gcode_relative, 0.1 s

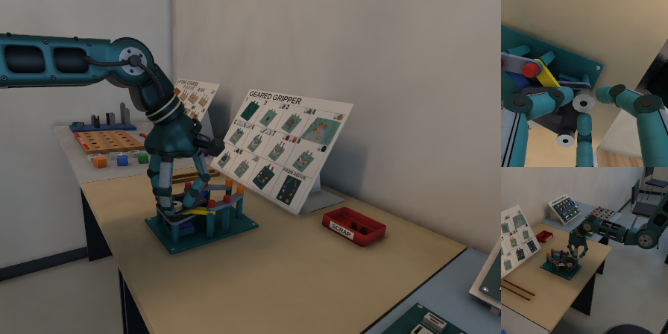R 490 25 86, -1 1 -100, -100 8 1, 31, tips 0 -24 152, 21 12 152, -21 12 153. Base. Camera 333 -452 318, 53 79 -31, 84 -53 7

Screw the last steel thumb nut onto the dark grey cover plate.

G91 G1 X0.0 Y0.0 Z0.0 A0.0 B0.0 C0.0 S30.8
M100 (middle) 1.0 -1.2 0.1
